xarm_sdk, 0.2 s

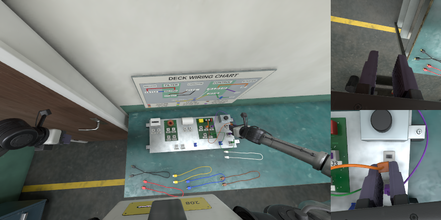R 349 -474 98, 46 7 -89, 17 -99 1, 13. L 300 450 337, 0 0 -100, 0 -100 0, 24. Base. Head -4 69. Camera 216 -4 851, 36 -2 -93, -6 -100 0
right.set_servo_cartesian([349.4, -473.7, 98.0, 179.5, -27.5, 10.1])
right.set_gripper_position(115)
left.set_servo_cartesian([299.9, 449.8, 337.2, 180.0, -0.1, 0.1])
left.set_gripper_position(217)
base.move(0.0, 0.0, 0.0)
head.move(-3.6, 68.8)

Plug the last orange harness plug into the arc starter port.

right.set_servo_cartesian([356.5, -474.5, 78.5, 179.9, -31.6, 0.9])
right.set_gripper_position(0)
left.set_servo_cartesian([300.3, 449.9, 337.4, 180.0, -0.2, 0.1])
base.move(0.0, -0.1, 0.0)
